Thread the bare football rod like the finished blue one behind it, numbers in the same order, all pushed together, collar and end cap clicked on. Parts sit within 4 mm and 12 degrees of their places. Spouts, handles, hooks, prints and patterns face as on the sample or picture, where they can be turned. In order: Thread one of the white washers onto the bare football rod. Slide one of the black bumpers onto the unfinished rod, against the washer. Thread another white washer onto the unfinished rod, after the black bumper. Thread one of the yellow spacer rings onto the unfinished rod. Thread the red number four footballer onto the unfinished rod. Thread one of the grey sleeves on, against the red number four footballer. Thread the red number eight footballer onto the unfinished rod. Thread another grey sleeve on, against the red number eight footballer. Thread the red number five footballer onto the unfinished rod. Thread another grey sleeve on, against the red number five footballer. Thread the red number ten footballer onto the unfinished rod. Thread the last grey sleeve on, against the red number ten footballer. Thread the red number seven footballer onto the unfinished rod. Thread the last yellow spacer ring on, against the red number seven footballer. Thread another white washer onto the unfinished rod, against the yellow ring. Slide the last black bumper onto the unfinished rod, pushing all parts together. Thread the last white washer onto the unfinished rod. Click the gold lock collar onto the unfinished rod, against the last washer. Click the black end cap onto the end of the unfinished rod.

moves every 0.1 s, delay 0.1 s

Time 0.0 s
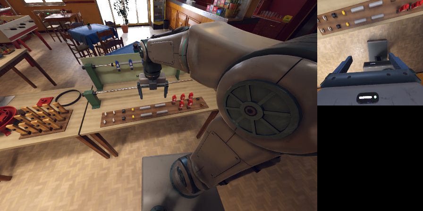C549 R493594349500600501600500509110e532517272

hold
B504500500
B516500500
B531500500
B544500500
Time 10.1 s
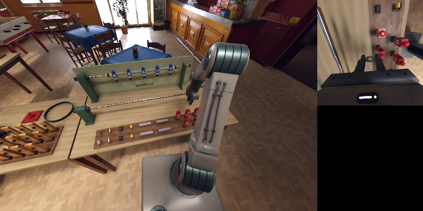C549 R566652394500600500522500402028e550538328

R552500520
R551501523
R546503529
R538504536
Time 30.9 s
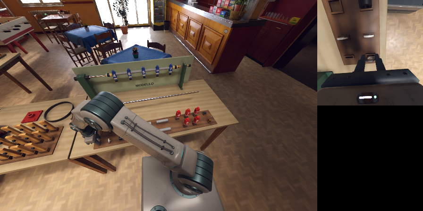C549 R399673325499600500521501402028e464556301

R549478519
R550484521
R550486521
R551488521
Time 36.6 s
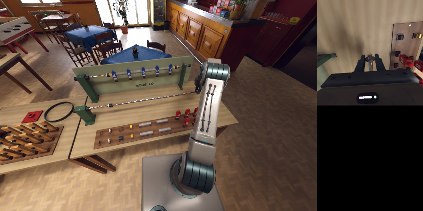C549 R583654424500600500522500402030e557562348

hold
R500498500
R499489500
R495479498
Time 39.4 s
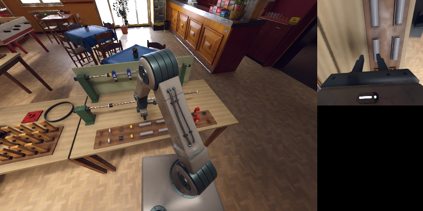C549 R467670365500600500521500402037e496541321

R455513478
R457512480e475512493
R467509484e481510495
R478506490e487506496
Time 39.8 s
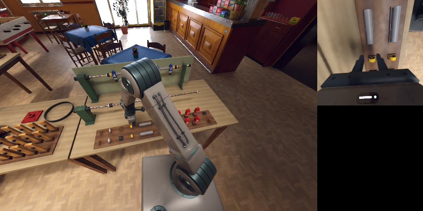C549 R449675357500600500521500402037e485546318

R489503495e493503498
Re499501499
hold
hold
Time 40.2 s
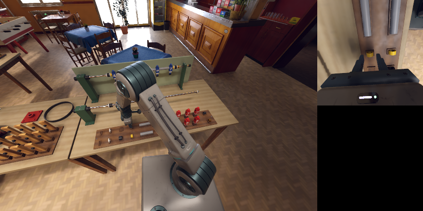C549 R446675355500600500521500402037e483547317

hold
hold
R500507501501500500493
R500514501
R500517500
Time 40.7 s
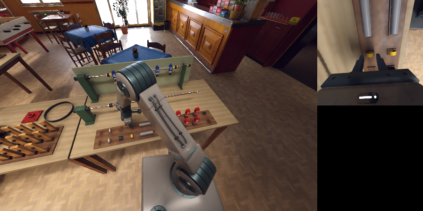C549 R446677356500600501521501402030e482548318

R500516500
R501511500
R500507500
R500503500
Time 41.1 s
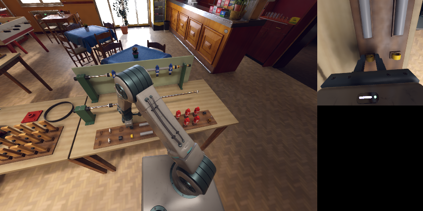C549 R446683356500600501521501402030e480552320

hold
hold
R500500500500500500470
hold
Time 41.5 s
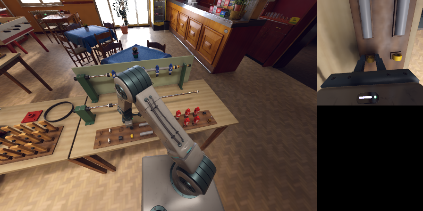C549 R446684356499600501521501402028e480552320

hold
hold
R501494500
R501484500
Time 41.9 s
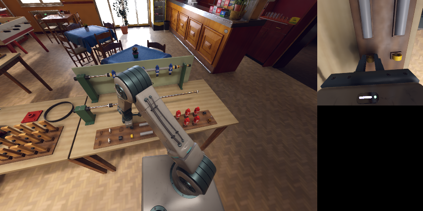C549 R446683355500600501521501402023e480551319

R509473503
R522467507
R534468511499500500500
R542474514
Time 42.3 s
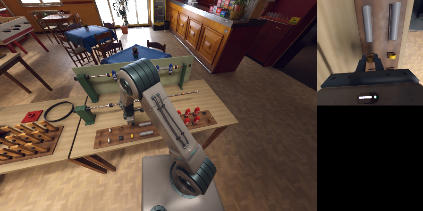C549 R455670358499600501521501402023e489542317

R546479516
R548482517e533485504
R548484518
R548486519
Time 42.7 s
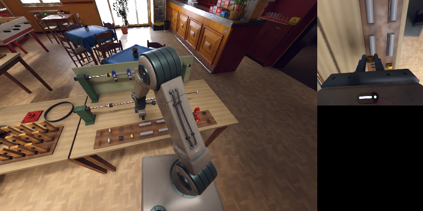C549 R475662366499600500521501402023e504535318

R548487518
R549487518
R549489517
R549491517
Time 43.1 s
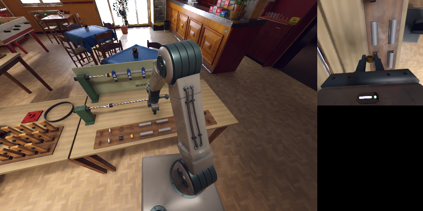C549 R497657374499600500521500402023e515532319

R550493517
R551494516
R551495515
R551496514
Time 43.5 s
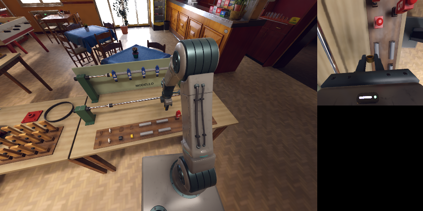C549 R519654381500600500521500402023e525532321

R552497514
R552498513
R552498514500500500500
R551499514
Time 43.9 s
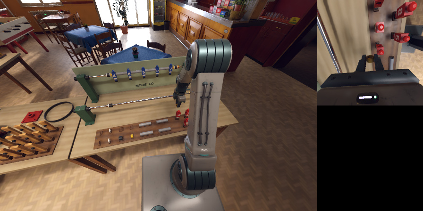C549 R542653387500600500522500402023e535533324

R551499514e527508509
R551500515
R551500516
R550500517
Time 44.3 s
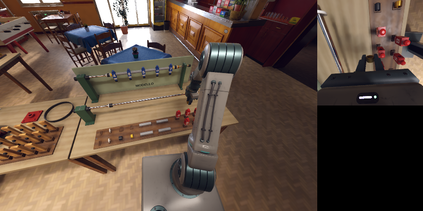C549 R564653394500600500522500402023e546538329

R550500519
R549501522
R545502527
R539502534
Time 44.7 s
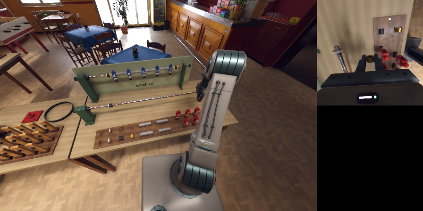C549 R585653404500600500522500402023e557547336

R528503540
R514503546
R502502542
R495501531
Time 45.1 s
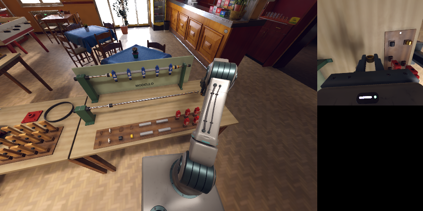C549 R593654421500600500522500402023e561562346

R495500518
hold
R499500501
hold
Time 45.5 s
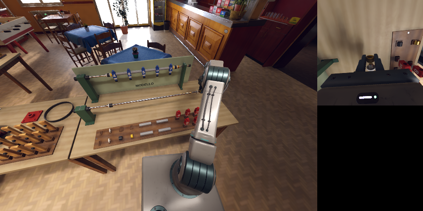C549 R592654426500600500522500402023e561566349

hold
R495500499
R491500498
R488499497
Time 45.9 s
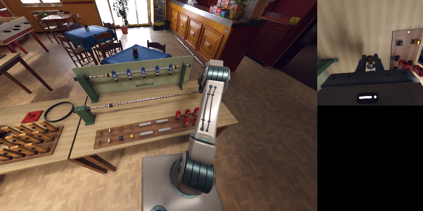C549 R589654426500600501521501402023e560565349

R487500497
R485500497
R484500497
R490500498
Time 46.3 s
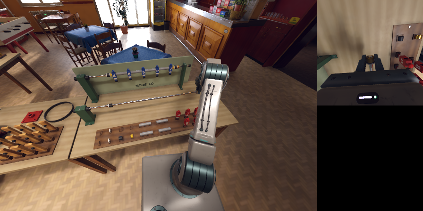C549 R583654424500600501521501402023e556562348

R497500499
hold
hold
R500500500500500500513
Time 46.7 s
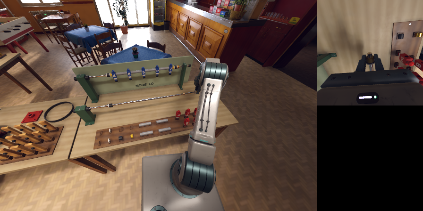C549 R583654424500600500521500402023e556561348

hold
hold
hold
R500498500
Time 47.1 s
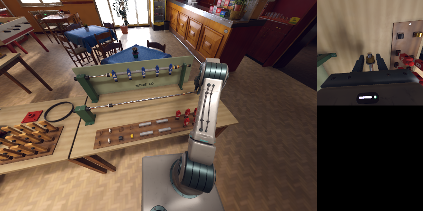C549 R583654424500600500521500402036e556561348

R499490500
R496481498
R485475490
R474475482
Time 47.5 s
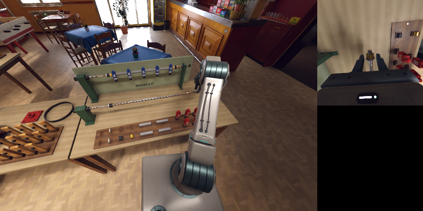C549 R580647422500600500521500402036e553556345

R467484473
R466496466
R467505463
R467508462
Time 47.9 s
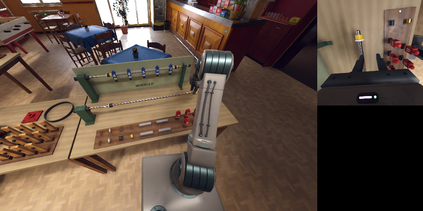C549 R565644409500600501521501402036e545543334

R468511461
R469512461
R469513462e491485481
R469513463
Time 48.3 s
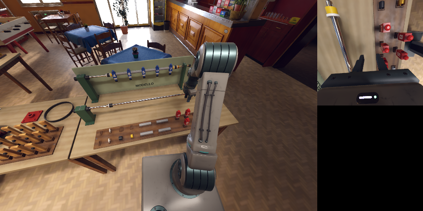C549 R551649392500600501521501402036e540534325

R471513464
R473512467
R479509475
R486506483
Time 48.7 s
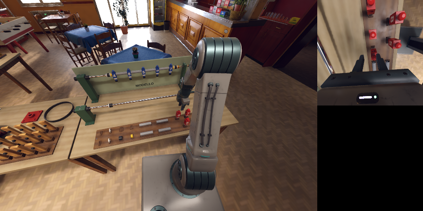C549 R540654378500600501521501402036e535530320

R493503491
hold
hold
hold
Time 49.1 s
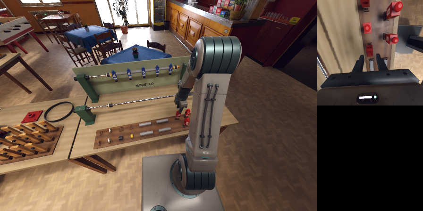C549 R538655376500600500521501402036e534530319

R501511500
R501522501
R501529501
R501529500
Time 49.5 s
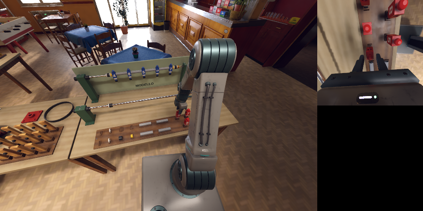C549 R539663376500600500521500402036e535534324

R501523500
R500516500
R500508500
hold
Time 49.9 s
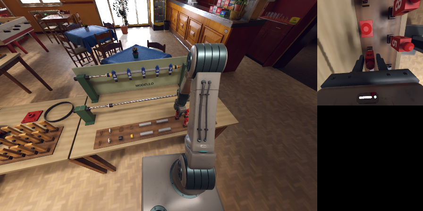C549 R539671376500600500521500402036e535538330

R500500500
hold
R500500500500500500464
hold
hold
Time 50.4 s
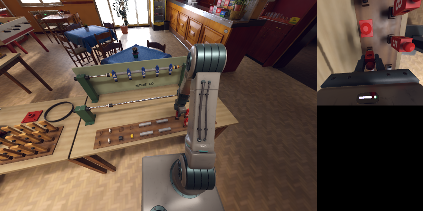C549 R539671376500600500521500402024e535538330

hold
R500498500
R500490500
R500479501
R502466505
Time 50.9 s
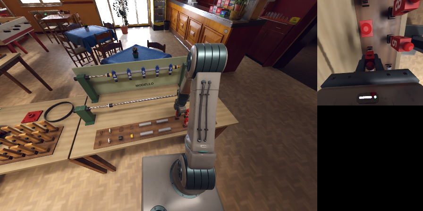C549 R539668376500600500521500402024e535535327

R505459512
R513464523
R523475533
R533487536
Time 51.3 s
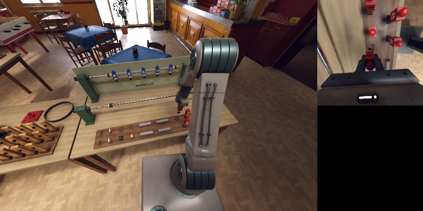C549 R543652384500600500522500402024e537532323

R540495532
R544500525
R547502519
R549503515
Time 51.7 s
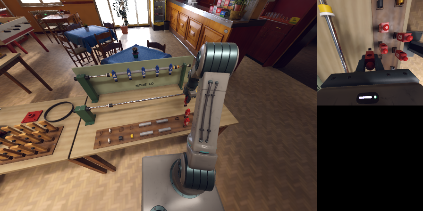C549 R560650396500600500521500402024e545539330

R550504514
R549504515
R548505518e528521513
R543506525
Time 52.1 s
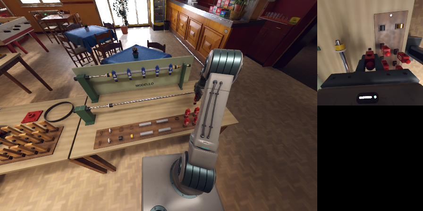C549 R582652403500600500521500402024e556547336

R535508533
R520509540
R506508542
R497506535
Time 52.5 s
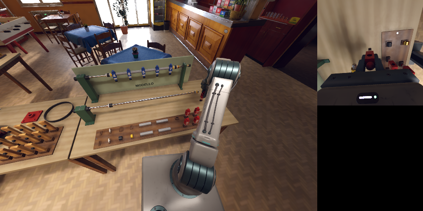C549 R594655418500600500521500402024e562562346

R494503523
R496501511
hold
hold
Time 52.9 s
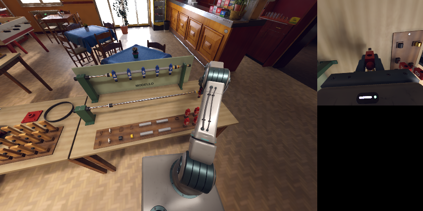C549 R593657427500600500521500402024e562568350

hold
R494499498
R488499497
R481499496
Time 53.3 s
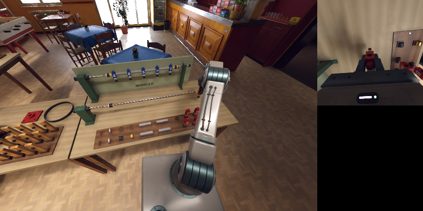C549 R590657426500600500521501402024e560566349

R478500495
R476501495
R478500495
R484501496
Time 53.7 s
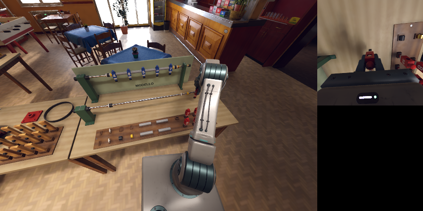C549 R582656424502600501521501402024e554561348

hold
R496501499
hold
R497501499499499502511
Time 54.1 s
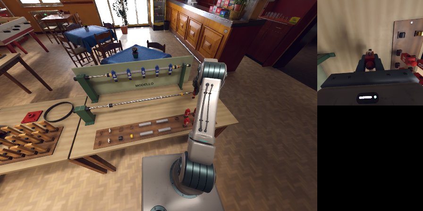C549 R580656424502600501521501402024e554561348

R497500500
R500499500500500502500
R504499500
R503499500
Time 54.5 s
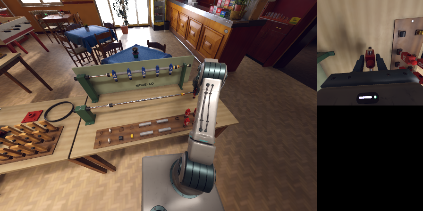C549 R580656424500600501522501402035e555561348

R500491500
R500479500
R495465499
R487457497
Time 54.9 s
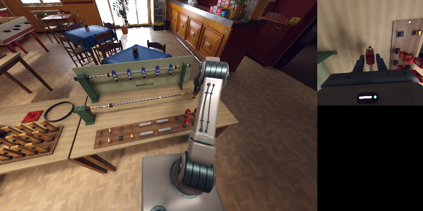C549 R580648423499600501522501402035e554557345

R472461492
R460473485
R454490479
R455504474
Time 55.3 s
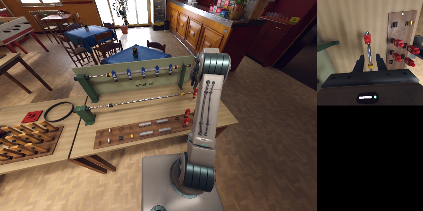C549 R564636418500600501522501402035e545546338

R458514470
R460520469
R461524468
R463526469
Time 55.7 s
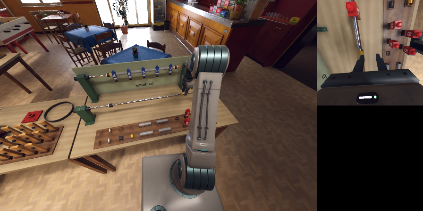C549 R546644404500600501522501402035e537538330

R464527469
R465528469e488496494
R465528469e487497496
R465527468e484499498
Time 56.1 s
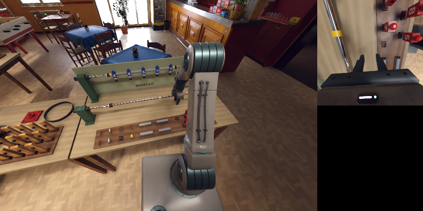C549 R531656391499600501522501402035e531536328

R464527468e482500499
R465528469e481503501
R466527469e479505502
R467526470e479506503
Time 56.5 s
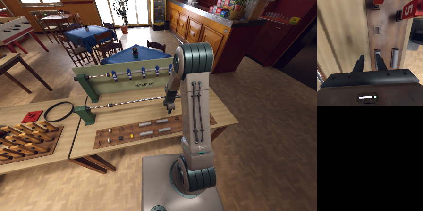C549 R515669377499600500522501402035e522537328

R474521476e482506503
R482514484500500500500e487505503
R491507492e493502501
R497502497e498501501
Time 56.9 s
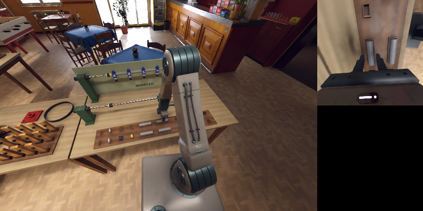C549 R507676369500600501522501402035e516539329

hold
hold
R500507500500500500494
R500515501
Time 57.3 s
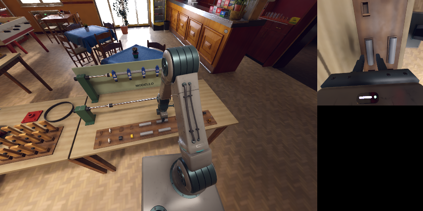C549 R507677369499600501522501402029e516540330

R500517501
R500515500
R500511500
R500507500
